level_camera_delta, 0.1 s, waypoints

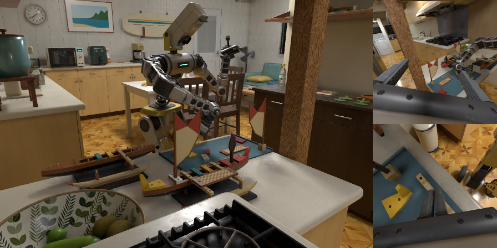R 16 491 1292, -57 82 -4, -7 0 100, 5. L 282 65 1700, 0 7 -100, -92 38 3, 110. Base. Camera 1276, 0 29 96, 100 0 0

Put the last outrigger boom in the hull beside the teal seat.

R487441493500500500495 L500500499 B500500500
